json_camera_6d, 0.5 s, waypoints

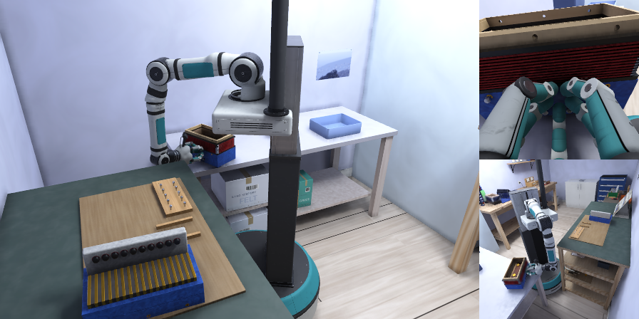R -208 -39 1846, 63 -14 76, 27 96 -4, 16, tips 0 -16 147, 15 -5 147, 9 13 147, -10 13 147, -15 -5 147. Base. Camera 1510, -1 -90 -44
{"arm": {"position": [-0.208, -0.039, 1.846], "rotation": [0.725, -0.233, -0.647, 0.270, 0.962, -0.044], "gripper": 0.016, "thumb": [0.000, -0.016, 0.147], "index": [0.015, -0.005, 0.147], "middle": [0.009, 0.013, 0.147], "ring": [-0.010, 0.013, 0.147], "little": [-0.015, -0.005, 0.147]}, "base": [0.000, 0.000, 0.000]}

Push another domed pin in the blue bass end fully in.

{"arm": {"position": [-0.207, -0.040, 1.847], "rotation": [0.729, -0.232, -0.644, 0.272, 0.962, -0.039], "gripper": 0.017, "thumb": [0.000, -0.017, 0.147], "index": [0.015, -0.005, 0.147], "middle": [0.009, 0.013, 0.147], "ring": [-0.010, 0.014, 0.147], "little": [-0.016, -0.004, 0.147]}, "base": [0.000, 0.000, 0.000]}
